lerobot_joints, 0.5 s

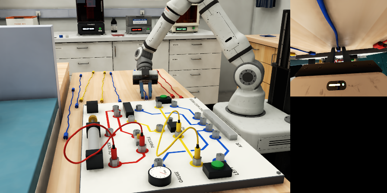R joints 34 30 115 46 71 32, 473 -98 15, 10 76 -64, -99 12 0, 22. Torso joints 393. Base. Camera 701 1074 402, -18 -93 -31, -98 19 0
{"j1.pos": 34.4, "j2.pos": 30.1, "j3.pos": 115.2, "j4.pos": 46.3, "j5.pos": 71.1, "j6.pos": 32.3, "grip.pos": 20, "t1.pos": 393.4, "forward.pos": 0.0, "left.pos": 0.0, "turn_left.pos": 0.0}

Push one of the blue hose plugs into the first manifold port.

{"j1.pos": 34.5, "j2.pos": 30.4, "j3.pos": 115.1, "j4.pos": 46.3, "j5.pos": 71.0, "j6.pos": 32.1, "grip.pos": 0, "t1.pos": 393.1, "forward.pos": 0.1, "left.pos": 0.0, "turn_left.pos": 0.0}
